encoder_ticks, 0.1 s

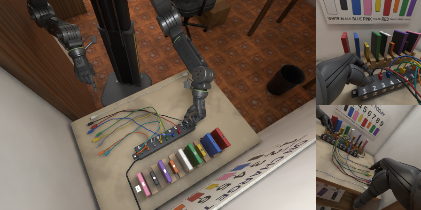R joints 7 10 -51 113 -8 -61 35, 408 81 142, 18 24 -96, 88 39 26, 60, tips 13 -11 103, 13 88 104, 5 36 63, -9 33 56, -18 33 50. L joints 3 26 29 73 58 -47 6, 507 494 89, 44 -49 -75, -76 -65 -2, 3, tips 12 -30 105, 13 -54 106, 6 -38 53, -9 -36 47, -18 -35 43. Torso joints 935. Base. Camera 763 405 759, -42 -6 -90, -16 99 1
2129,2158,1467,3334,1952,1358,2447,60,13,-11,103,13,88,104,5,36,63,-9,33,56,-18,33,50,2084,2341,2378,2876,2705,1517,2116,3,12,-30,105,13,-54,106,6,-38,53,-9,-36,47,-18,-35,43,935,0,0,2048

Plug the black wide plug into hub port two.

2129,2159,1467,3334,1952,1358,2447,60,13,-10,103,13,89,104,6,37,63,-9,34,56,-18,33,50,2141,2332,2410,2733,2891,1528,1934,0,14,-45,100,15,-39,102,6,-38,53,-9,-36,47,-18,-35,43,935,0,0,2048
